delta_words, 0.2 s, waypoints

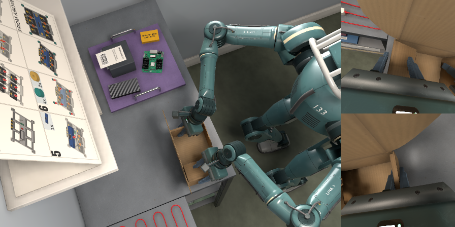R -26 1451 505, -46 87 -15, -33 -1 94, 9. L 46 1405 324, -54 82 -17, -31 0 95, 52. Base. Camera 2301, -4 93 37, 100 4 0

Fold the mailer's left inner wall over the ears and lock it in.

R right 1 down 2 near 1 ccw 1 close 3 L left 5 down 18 tipright 1 close 7 B500500500
